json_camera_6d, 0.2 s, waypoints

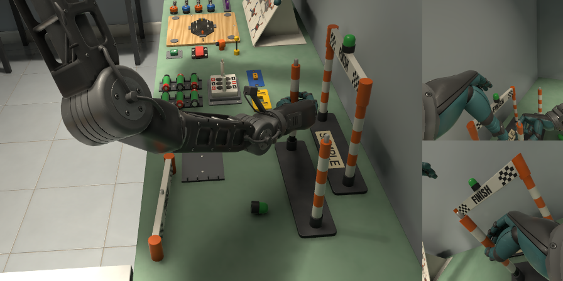R 198 -94 1094, 9 -33 94, 99 -3 -10, 13, tips 17 31 124, 27 59 125, 10 58 125, -10 43 56. L 199 -320 1021, 9 99 10, -82 2 58, 96, tips 15 12 123, 21 -106 124, 4 -106 125, -13 -107 122. Camera 757, -5 -79 -61
{"right": {"position": [0.198, -0.094, 1.094], "rotation": [-0.066, -0.944, -0.322, 0.994, -0.035, -0.103], "gripper": 0.013, "thumb": [0.017, 0.031, 0.124], "index": [0.027, 0.059, 0.125], "middle": [0.010, 0.058, 0.125], "ring": [-0.010, 0.043, 0.056]}, "left": {"position": [0.199, -0.320, 1.021], "rotation": [-0.570, 0.131, -0.811, -0.817, 0.020, 0.577], "gripper": 0.096, "thumb": [0.015, 0.012, 0.123], "index": [0.021, -0.106, 0.124], "middle": [0.004, -0.106, 0.125], "ring": [-0.013, -0.107, 0.122]}}

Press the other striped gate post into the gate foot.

{"right": {"position": [0.199, -0.085, 1.101], "rotation": [-0.069, -0.944, -0.321, 0.994, -0.037, -0.105], "gripper": 0.001, "thumb": [0.020, 0.076, 0.099], "index": [0.020, 0.038, 0.115], "middle": [0.005, 0.036, 0.111], "ring": [-0.010, 0.043, 0.057]}, "left": {"position": [0.199, -0.320, 1.021], "rotation": [-0.570, 0.131, -0.811, -0.817, 0.020, 0.577], "gripper": 0.096, "thumb": [0.015, 0.012, 0.123], "index": [0.021, -0.106, 0.124], "middle": [0.004, -0.106, 0.125], "ring": [-0.013, -0.107, 0.122]}}
